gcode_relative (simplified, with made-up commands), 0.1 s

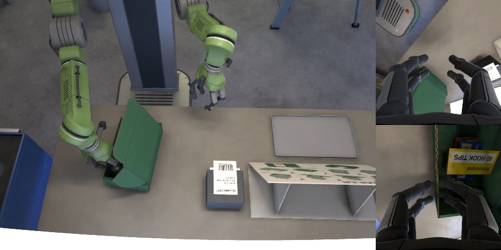R 643 -49 879, 2 14 -99, 14 98 14, 21, tips 18 -19 145, 18 18 145, -18 19 145, -18 -19 145. L 453 273 988, 12 -13 -98, 72 70 0, 40, tips 18 28 147, 18 -28 147, -18 -28 146, -18 28 147. Base. Camera 1014 228 1898, -45 -1 -89, -2 100 0

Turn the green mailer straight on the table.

T1 G91 G1 X0.0 Y0.0 Z0.0 A0.0 B0.0 C0.0 S18.7
T1 M100 (thumb) 0.0 1.2 0.1
T1 M100 (index) 0.0 -1.9 0.0
T1 M100 (middle) 0.0 -1.5 0.0
T1 M100 (ring) 0.0 2.0 0.0
T2 G91 G1 X0.0 Y0.0 Z0.0 A0.0 B0.0 C0.0 S40.1
